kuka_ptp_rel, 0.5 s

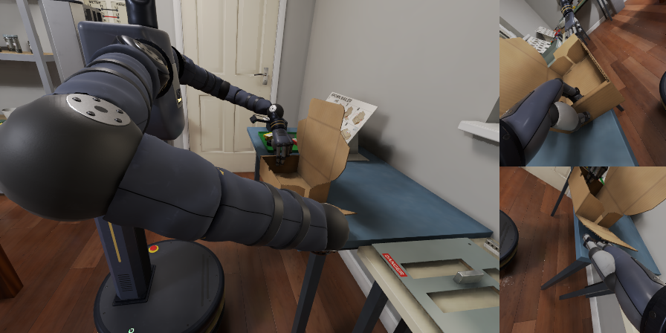R joints 50 84 -80 100 125 -41 -75, 413 -375 764, 2 5 -100, 45 89 6, 27, tips 55 104 74, 26 140 101, 4 152 103, -18 145 97, -40 123 85. L joints 60 46 -79 96 105 -47 -56, 487 89 789, 3 -18 -98, -3 98 -18, 3, tips 15 -41 124, 22 -59 124, 8 -59 124, -11 -45 58, -22 -41 52. Torso joints 634. Base. Camera 209 -732 1182, 17 88 -44, 98 -16 6

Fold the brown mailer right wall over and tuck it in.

R: PTP_REL {A1 4.05, A2 0.05, A3 2.36, A4 4.00, A5 -9.04, A6 -5.94, A7 10.54}
R: GRIP(27.6)
R: SET_middle({middle_x 0.9, middle_y 1.1, middle_z -0.1})
L: PTP_REL {A1 0.02, A2 0.00, A3 -0.02, A4 0.05, A5 -0.04, A6 0.02, A7 0.07}
L: GRIP(0.0)
L: SET_ring({ring_x -0.1, ring_y 0.3, ring_z -1.2})
L: SET_little({little_x -0.7, little_y -1.8, little_z -1.6})
